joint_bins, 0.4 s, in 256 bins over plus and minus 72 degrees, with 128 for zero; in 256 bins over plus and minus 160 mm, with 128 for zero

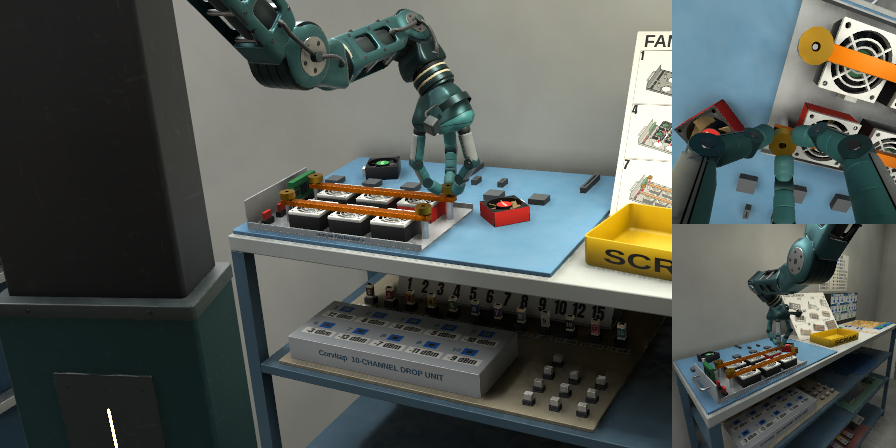R joints 25 35 57 -40 -96 -87, 483 -264 952, -1 1 -100, 52 85 0, 19, tips 0 -19 152, 15 8 152, -15 9 152. Torso joints 833. Base. Camera -959 -509 1444, 90 27 -35, 25 -96 -11

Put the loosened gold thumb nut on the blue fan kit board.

134 108 162 156 170 40 8 128 128 128 128 128 128 128 128 128 128 128 128 128
